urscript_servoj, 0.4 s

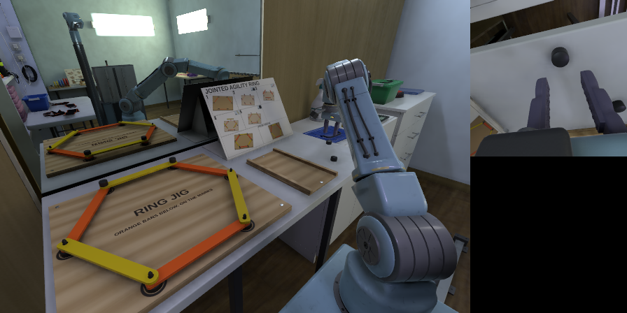R joints 38 50 -25 60 -6 88 3, 483 -491 61, 0 1 -100, -100 0 0, 34. Torso joints 413. Base. Camera 25 400 399, 70 -56 -44, -63 -77 -3
servoj([0.6624, 0.8746, -0.4408, 1.0420, -0.1038, 1.5426, 0.0602])
rq_move(136)
set_torso([0.413])
set_base([0.000, 0.000, 0.0000])

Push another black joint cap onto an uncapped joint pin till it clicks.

servoj([0.6781, 0.8888, -0.4388, 1.0293, -0.0973, 1.5326, 0.0538])
